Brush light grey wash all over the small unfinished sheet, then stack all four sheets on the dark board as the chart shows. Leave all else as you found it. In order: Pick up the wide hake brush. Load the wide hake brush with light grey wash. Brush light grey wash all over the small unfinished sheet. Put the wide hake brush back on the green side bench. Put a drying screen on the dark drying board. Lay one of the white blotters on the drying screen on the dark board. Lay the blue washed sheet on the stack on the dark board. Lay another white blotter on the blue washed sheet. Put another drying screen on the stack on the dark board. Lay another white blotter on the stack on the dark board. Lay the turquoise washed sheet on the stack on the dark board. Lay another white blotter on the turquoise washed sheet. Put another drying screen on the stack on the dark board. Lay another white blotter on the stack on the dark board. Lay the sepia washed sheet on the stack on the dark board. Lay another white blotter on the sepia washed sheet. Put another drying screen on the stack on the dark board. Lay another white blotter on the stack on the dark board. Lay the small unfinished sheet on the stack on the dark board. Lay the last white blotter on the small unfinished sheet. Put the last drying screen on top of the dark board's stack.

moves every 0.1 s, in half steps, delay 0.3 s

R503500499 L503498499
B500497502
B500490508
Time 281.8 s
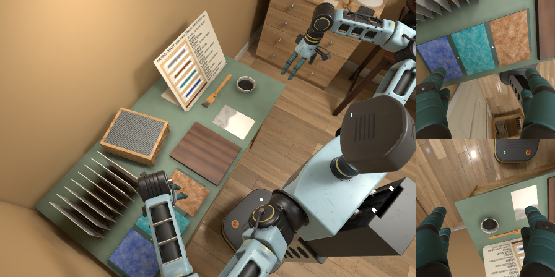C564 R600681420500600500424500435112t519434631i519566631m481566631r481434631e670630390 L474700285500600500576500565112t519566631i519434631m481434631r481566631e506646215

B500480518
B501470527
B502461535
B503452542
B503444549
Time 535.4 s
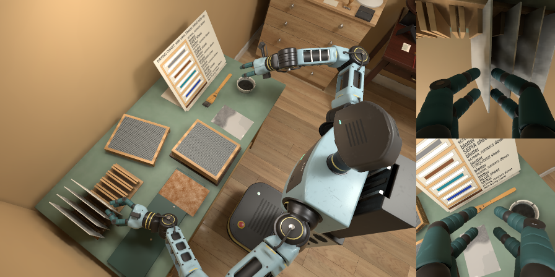C564 R553702433447574541580528553024t518480631i519520631m481520631r481480631e656675425 L421732288405509529471500404015t518516631i519485631m481484631r481515631e515690219

hold
Lt500495500i500505500m500505500r500495500
Lt500495500i500505500m500505500r500495500
Lt500495500i500505500m500505500r500495500
Lt500497500i500505500m500506500r500495500
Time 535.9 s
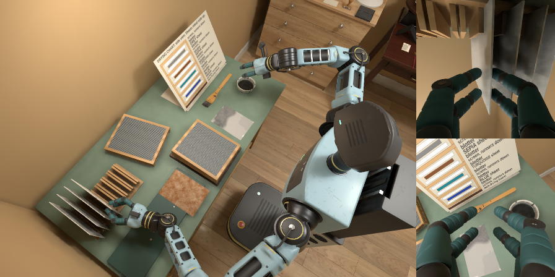C564 R553702433447574541580528553024t518480631i519520631m481520631r481480631e656675425 L421732288405509529471500404007t518512631i519488631m481488631r481512631e515690219

Li500501499m500503499r500498499
Lt500493496i500509495m500511494r500490495
Lt500487493i500518490m500519489r500482489
Lt500484491i500522487m500524486r500477486
Li500521488m500523487r500478487
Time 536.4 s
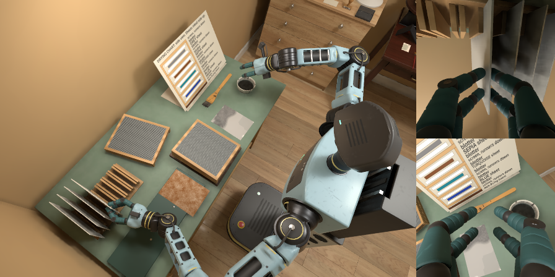C564 R553702433447574541580528553024t518480631i519520631m481520631r481480631e656675425 L421732288405509529471500404000t518509632i519492631m481491632r481508631e515690219

Lm500522487
Li500520489
hold
L504496500
L509486495502508501500
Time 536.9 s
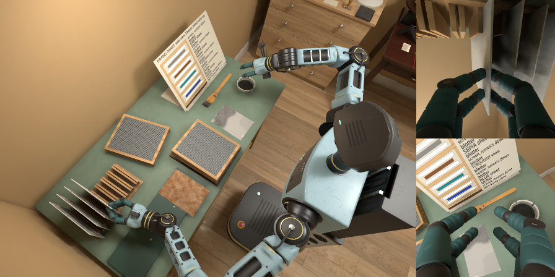C564 R552702433447574541580528553024t518480631i519520631m481520631r481480631e656675425 L421732288405509529471500404000t518507630i519494630m481493631r481506630e515690219

L515472489502520501500
L519458484502528501500
L525450482500530500500
L527444481500530500500
L529444482500526500500
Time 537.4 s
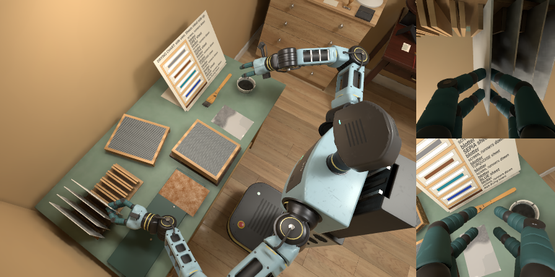C564 R552702433447575541580528553024t518480631i519520631m481520631r481480631e656675425 L422729287407509536464500407000t518507630i519494630m481493631r481506630e517689216

L523458486500520500500
hold
hold
hold
hold
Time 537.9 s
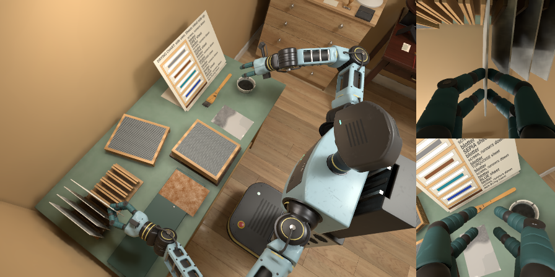C564 R553702433447574541580528553024t518480631i519520631m481520631r481480631e656675425 L427721285414509550450500413000t518506630i519494630m481493631r481506630e525685208

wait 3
L504498500
L504496501
hold
hold
Lt500487494i500521488r500479488
